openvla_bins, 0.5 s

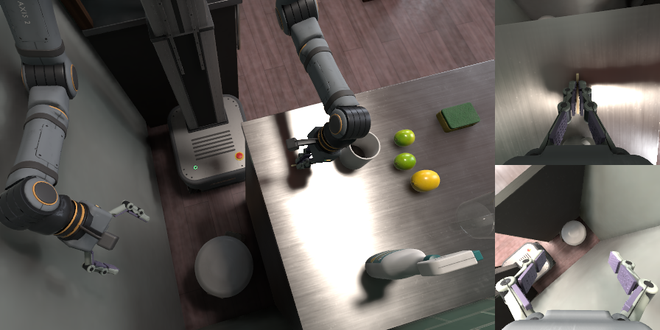R -249 168 650, 40 48 78, -44 85 -29, 106. L 149 -7 829, -26 34 90, -18 -94 31, 3. Camera 1723, 0 -31 -95

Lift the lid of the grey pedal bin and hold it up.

167 127 176 43 128 75 105 83 117 96 98 70 151 0
